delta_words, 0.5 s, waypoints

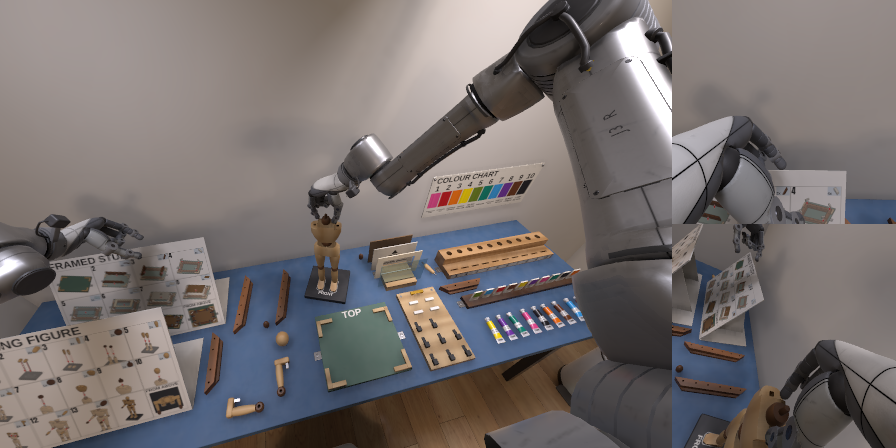R -31 463 538, 1 100 1, -92 0 40, 23, tips 14 24 135, 16 77 136, 7 48 69, -11 45 63. L -506 463 430, 51 82 27, 49 -2 -87, 34, tips 13 -16 134, 17 -86 136, 7 -47 80, -11 -43 71. Base. Head -13 42. Camera 804, 0 67 74, 100 0 0

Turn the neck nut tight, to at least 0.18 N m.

R down 2 ccw 54 open 3t500498500i500502500m499500508r500498508 L left 1 down 1 away 1 tipaway 0t500501500i501500500m500500500r500500500 B500500500 E500500
